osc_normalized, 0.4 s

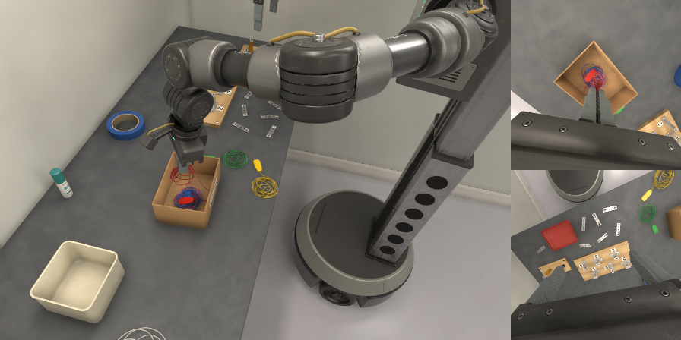R 510 88 331, 0 0 -100, 0 100 0, 110. L 532 541 164, 15 1 -99, 74 -67 10, 3. Camera 212 991 790, 20 -62 -76, -93 -37 6

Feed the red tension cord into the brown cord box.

[0.000, 0.000, 0.000, 0.000, 0.000, 0.000, -1.00, 0.006, -0.002, -0.529, -0.014, 0.176, 0.001, 1.00]
